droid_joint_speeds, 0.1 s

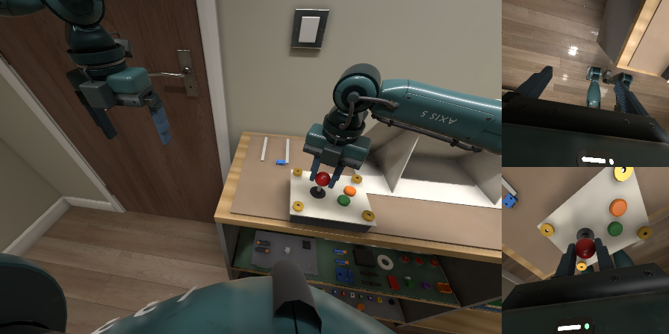R joints 91 32 -85 103 -88 95 -88, 440 -102 107, -1 0 -100, -37 -93 0, 33. L joints -24 130 33 111 125 -80 38, 394 288 217, 0 0 -100, 0 -100 0, 110. Torso joints 307. Base. Camera 110 13 439, 71 12 -69, 16 -99 0

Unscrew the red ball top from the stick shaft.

[-0.03, 0.00, 0.04, 0.00, -0.02, 0.03, -1.99, 0.75, 0.00, 0.00, 0.00, 0.00, 0.00, 0.00, 0.00, 0.00, 0.000, 0.000, 0.000, 0.00]
